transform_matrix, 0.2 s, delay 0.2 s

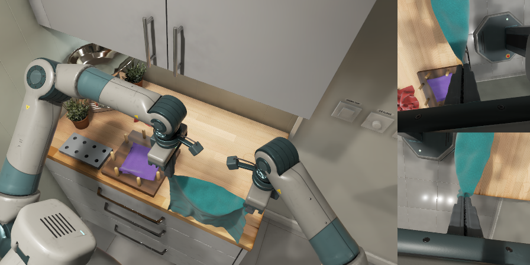R 399 -344 323, 0 0 -100, 100 -2 0, 2. L 400 -90 323, 0 0 -100, -100 2 0, 2. Base. Camera 17 -306 1092, 57 20 -79, 41 -91 6
right matrix: 0.017 1.000 0.001 0.399 1.000 -0.017 0.005 -0.344 0.005 0.001 -1.000 0.323; gripper: 0.002
left matrix: -0.018 -1.000 0.002 0.400 -1.000 0.018 -0.001 -0.090 0.001 -0.002 -1.000 0.323; gripper: 0.002
base: 0.000 0.000 0.000

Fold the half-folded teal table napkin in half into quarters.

right matrix: 0.017 1.000 0.001 0.400 1.000 -0.017 0.005 -0.344 0.005 0.001 -1.000 0.323; gripper: 0.004
left matrix: -0.018 -1.000 0.001 0.400 -1.000 0.018 -0.001 -0.090 0.001 -0.001 -1.000 0.324; gripper: 0.003
